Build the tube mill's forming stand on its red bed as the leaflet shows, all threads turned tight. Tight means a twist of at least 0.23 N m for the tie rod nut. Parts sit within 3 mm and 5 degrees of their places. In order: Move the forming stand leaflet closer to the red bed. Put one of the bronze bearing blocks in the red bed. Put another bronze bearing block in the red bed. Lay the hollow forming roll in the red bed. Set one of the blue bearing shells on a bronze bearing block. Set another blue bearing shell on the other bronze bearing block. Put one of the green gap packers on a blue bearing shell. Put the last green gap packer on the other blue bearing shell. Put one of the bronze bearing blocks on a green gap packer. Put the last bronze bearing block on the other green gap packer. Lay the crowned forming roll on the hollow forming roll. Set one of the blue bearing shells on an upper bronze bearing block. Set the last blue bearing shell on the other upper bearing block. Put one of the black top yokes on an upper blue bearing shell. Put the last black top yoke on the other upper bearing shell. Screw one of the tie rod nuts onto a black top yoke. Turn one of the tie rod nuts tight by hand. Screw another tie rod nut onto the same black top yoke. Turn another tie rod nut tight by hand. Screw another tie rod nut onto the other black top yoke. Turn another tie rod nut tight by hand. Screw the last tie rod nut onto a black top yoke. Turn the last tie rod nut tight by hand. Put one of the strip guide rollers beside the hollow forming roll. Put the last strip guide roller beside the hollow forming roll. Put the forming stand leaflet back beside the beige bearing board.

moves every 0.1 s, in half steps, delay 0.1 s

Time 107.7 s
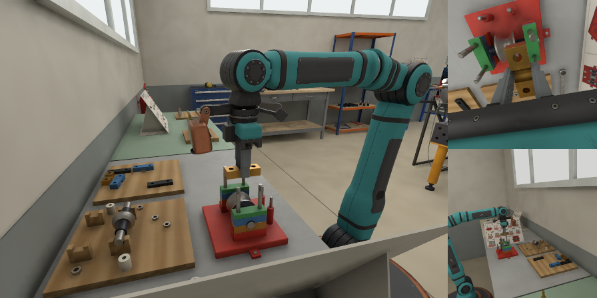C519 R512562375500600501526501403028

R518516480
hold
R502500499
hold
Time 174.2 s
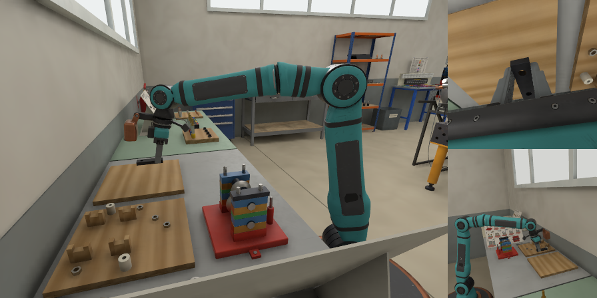C519 R440581445479598495526500403028

R617464434
R617464434
R617464434
R616464436
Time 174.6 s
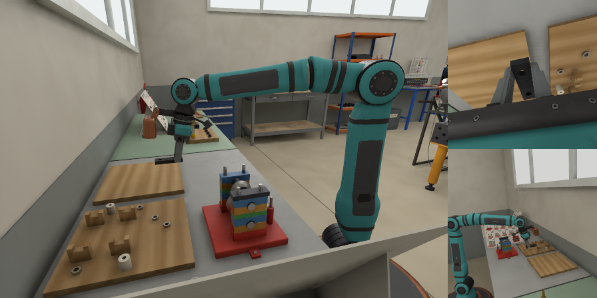C519 R461575433479598495526500403028

R615464435
R615464433
R615466433
R617466434
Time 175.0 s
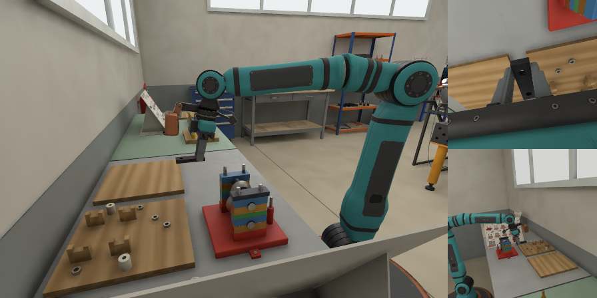C519 R481569421479598495526500403028

R614466435
R610468438
R602474442498502499500
R585486454
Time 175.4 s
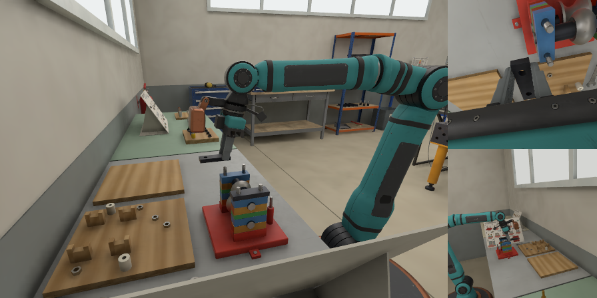C519 R501564410479598495526501403028

R560502468
R534510482
R515508491
R505500497500500500500
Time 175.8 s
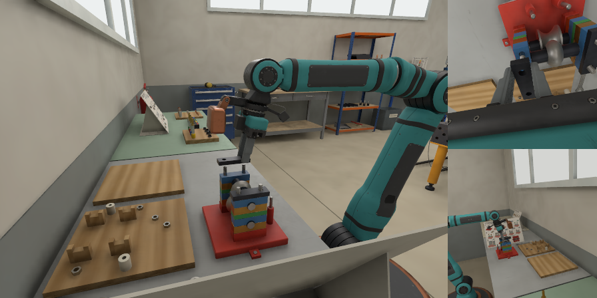C519 R513564403480598495525500403028

hold
hold
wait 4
R503496503
hold
